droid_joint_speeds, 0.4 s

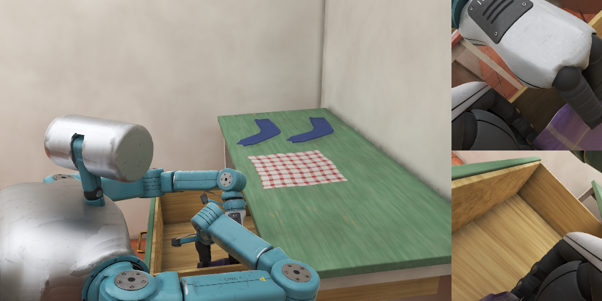R joints 99 20 -86 119 57 -66 39, 458 62 739, -1 0 -100, 45 89 0, 1, tips 14 32 125, 21 47 125, 4 49 126. L joints 93 23 -70 87 103 -80 -57, 531 22 740, 0 0 -100, 46 89 0, 0, tips 15 -38 125, 21 -55 125, 4 -52 126. Torso joints 82. Base. Camera 15 -773 1451, 50 78 -37, 83 -55 -4

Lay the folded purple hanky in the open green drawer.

[-0.20, -0.32, -0.13, -0.53, -0.19, 0.20, -0.14, 1.00, 0.000, 0.000, 0.000, 0.000, 0.000, 0.000, 0.000, 0.000, 0.000, -0.19, 0.13, 0.00, -0.24, -0.04, 0.00, -0.44, 1.00, 0.000, 0.000, 0.000, 0.000, 0.000, 0.000, 0.000, 0.000, 0.000, 0.000, 0.000, 0.000, 0.000]
